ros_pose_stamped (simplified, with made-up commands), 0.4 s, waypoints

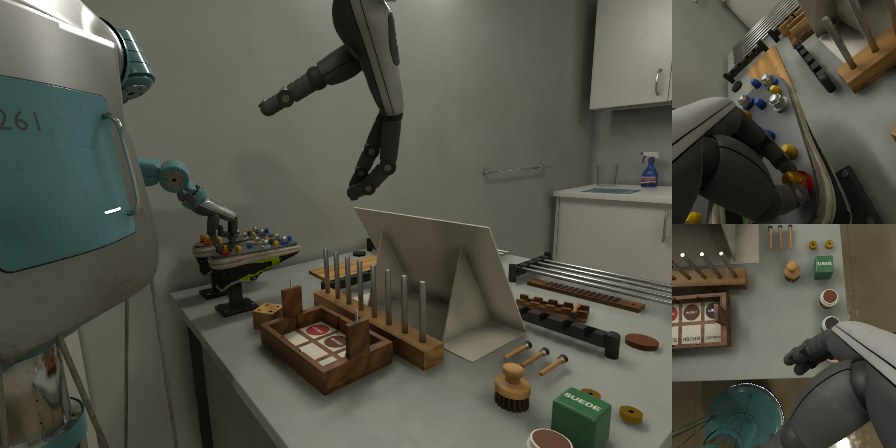R 412 -6 423, -72 23 -65, 69 19 -70, 96, tips 15 -12 123, 21 106 124, 4 106 125. L 57 533 183, -1 -1 -100, -64 -77 1, 3, tips 15 -34 124, 16 -59 125, 6 -44 65. Base. Camera 482 -394 416, -13 97 -18, 99 13 -4
right_pose: {position: {x: 0.4124, y: -0.0056, z: 0.4234}, orientation: {x: -0.612, y: -0.673, z: 0.173, w: 0.378}}
right_gripper: {position: 0.0960}
right_thumb: {thumb_x: 0.0150, thumb_y: -0.0121, thumb_z: 0.1231}
right_index: {index_x: 0.0212, index_y: 0.1057, index_z: 0.1242}
right_middle: {middle_x: 0.0040, middle_y: 0.1063, middle_z: 0.1253}
left_pose: {position: {x: 0.0568, y: 0.5334, z: 0.1834}, orientation: {x: 0.940, y: -0.342, z: -0.002, w: 0.004}}
left_gripper: {position: 0.0026}
left_thumb: {thumb_x: 0.0153, thumb_y: -0.0337, thumb_z: 0.1241}
left_index: {index_x: 0.0162, index_y: -0.0585, index_z: 0.1254}
left_middle: {middle_x: 0.0064, middle_y: -0.0443, middle_z: 0.0650}
base: {forward: 0.0000, left: 0.0000, turn_left: 0.000}

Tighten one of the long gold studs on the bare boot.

right_pose: {position: {x: 0.4125, y: -0.0059, z: 0.4233}, orientation: {x: -0.612, y: -0.673, z: 0.173, w: 0.378}}
right_thumb: {thumb_x: 0.0150, thumb_y: -0.0120, thumb_z: 0.1231}
right_index: {index_x: 0.0212, index_y: 0.1056, index_z: 0.1243}
left_pose: {position: {x: 0.0581, y: 0.5345, z: 0.1836}, orientation: {x: 0.793, y: -0.609, z: 0.001, w: 0.001}}
left_gripper: {position: 0.0000}
left_thumb: {thumb_x: 0.0182, thumb_y: -0.0616, thumb_z: 0.1121}
left_index: {index_x: 0.0210, index_y: -0.0315, index_z: 0.1124}
left_middle: {middle_x: 0.0063, middle_y: -0.0442, middle_z: 0.0633}
base: {forward: -0.0001, left: -0.0001, turn_left: 0.000}
